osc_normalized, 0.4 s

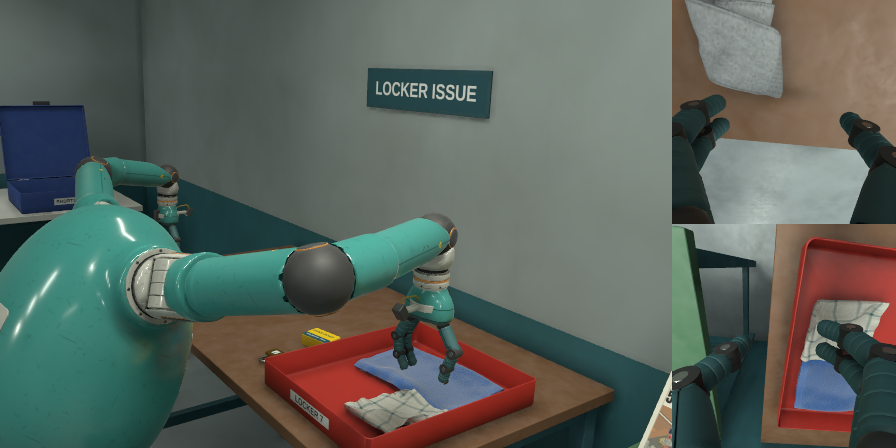R 422 -445 979, 0 1 -100, -17 99 1, 60, tips 0 -39 146, 12 38 147, -12 38 147. L 385 706 909, 0 2 -100, 5 -100 -2, 104, tips 0 61 145, 12 -60 146, -12 -59 146. Base. Camera -302 -1218 1472, 55 80 -23, 83 -56 3

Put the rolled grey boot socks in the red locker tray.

[0.000, 0.000, 0.000, 0.000, 0.000, 0.000, 0.05, 0.000, 0.000, 0.000, 0.000, 0.000, 0.000, 0.000, 0.000, 0.000, 0.000, 0.000, 0.000, 0.000, 0.000, 0.000, -0.64, 0.000, 0.000, 0.000, 0.000, 0.000, 0.000, 0.000, 0.000, 0.000, 0.284, 0.296, -0.007]
